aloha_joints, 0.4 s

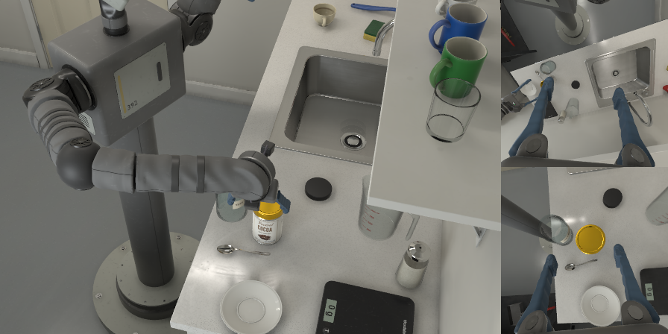R joints 112 26 -111 74 -69 94 -108, 564 -61 184, -23 41 -88, 86 50 1, 119. L joints -7 147 51 85 -94 154 156, 324 241 538, 0 0 -100, 0 100 0, 124. Camera 1121 -766 1276, -43 52 -73, 76 65 2
[-0.118, 2.559, 0.896, 1.481, -1.638, 2.690, 2.728, 1.00, 1.950, 0.447, -1.937, 1.300, -1.206, 1.644, -1.889, 0.96]

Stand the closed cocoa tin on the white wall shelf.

[-0.118, 2.560, 0.895, 1.480, -1.639, 2.691, 2.726, 1.00, 1.625, 0.760, -1.755, 1.391, -0.837, 1.375, -1.887, 0.88]
